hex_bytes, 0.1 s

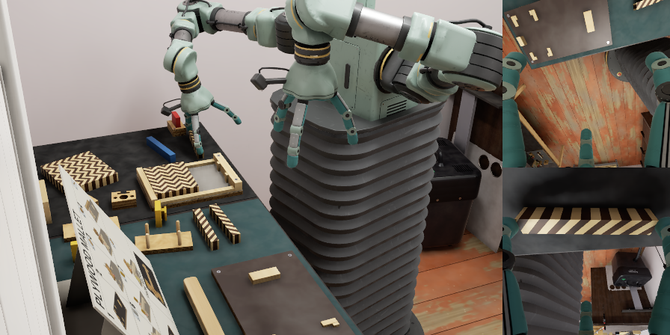R -117 770 1639, 30 95 8, 23 -15 96, 142, tips 0 -89 143, 77 45 142, -77 45 143. L 103 489 1015, 0 100 0, -61 0 80, 142, tips 0 82 147, 71 -41 147, -71 -41 147. Base. Camera 812, 0 47 88, 100 0 0

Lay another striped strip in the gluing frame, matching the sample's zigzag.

8008008008008008000008008137F785F8337CB8337E2802800800800800800800000800800800800800800800800800800800800
